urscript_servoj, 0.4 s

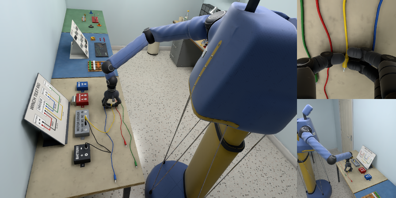R joints 58 41 -89 95 -73 -29 120, 667 -244 5, 3 -6 -100, 93 36 0, 3, tips 0 -15 159, 15 10 160, -15 12 160. Torso joints 930. Base. Camera 407 807 1017, -1 -77 -64, -99 -9 13
servoj([1.0074, 0.7110, -1.5485, 1.6647, -1.2777, -0.5135, 2.0965])
rq_move(249)
set_thumb([0.000, -0.015, 0.159])
set_index([0.015, 0.010, 0.160])
set_middle([-0.015, 0.012, 0.160])
set_torso([0.930])
set_base([0.000, 0.000, 0.0000])

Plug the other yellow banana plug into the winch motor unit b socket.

servoj([1.0039, 0.7092, -1.5494, 1.6588, -1.2725, -0.5147, 2.0912])
rq_move(255)
set_thumb([0.000, -0.012, 0.157])
set_index([0.015, 0.007, 0.159])
set_middle([-0.015, 0.009, 0.159])
set_base([0.000, 0.000, 0.0001])
